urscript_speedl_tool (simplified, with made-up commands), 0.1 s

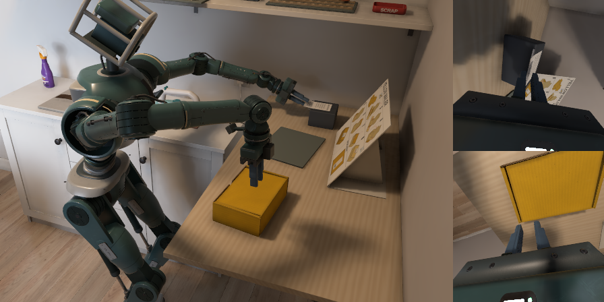R 101 644 948, 6 100 -3, 44 0 90, 24. L 366 727 1684, 87 35 -33, 33 -94 -12, 11. Base. Camera 1726, 1 51 86, 100 -3 0

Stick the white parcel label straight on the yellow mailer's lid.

right: speedl(in_tool([0.000, 0.000, 0.000, 0.00, 0.00, 0.00]), a=5)
right: rq_move(199)
left: speedl(in_tool([0.000, 0.000, 0.000, 0.00, 0.00, 0.00]), a=5)
left: rq_move(255)
set_base([0.000, 0.000, 0.00])
